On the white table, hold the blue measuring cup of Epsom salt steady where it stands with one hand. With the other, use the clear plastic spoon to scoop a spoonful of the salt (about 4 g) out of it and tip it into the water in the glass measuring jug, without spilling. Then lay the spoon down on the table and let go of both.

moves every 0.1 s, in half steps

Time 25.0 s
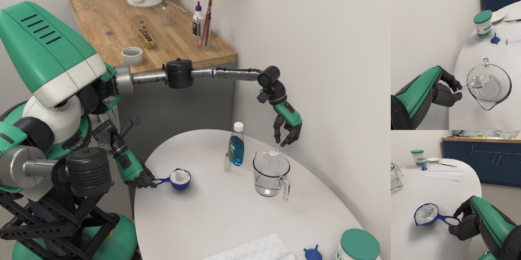C538 R469724470555582518530501404012t515528624i515565625m507544567r490541560l479540554e442656409 L575700492486599496411490545004t515465625i524447626m507444625r490458559l478460554e489668547

L494482492529502481500
L494484492529502481500
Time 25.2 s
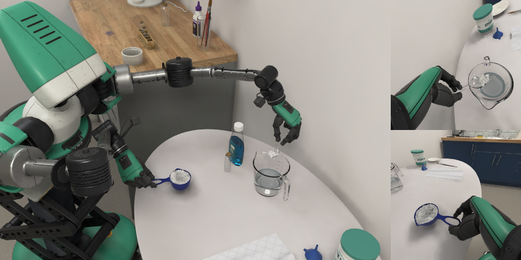C538 R469724470555582518530501404012t515528624i515565625m507544567r490541560l479540554e442656409 L574698491493600507411491545004t515465625i524447626m507444625r490458559l478460554e489667547

L496486491528500484500
L495486489528500484500
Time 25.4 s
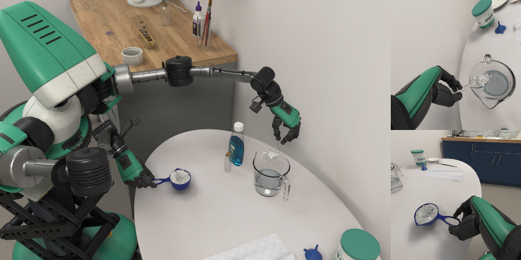C538 R469724470555582518530501404012t515528624i515565625m507544567r490541560l479540554e442656409 L574696491499599517410492544004t515465625i524447626m507444625r490458559l478460554e489665546

L492486488530500483500
L492486488529500481500e499482489
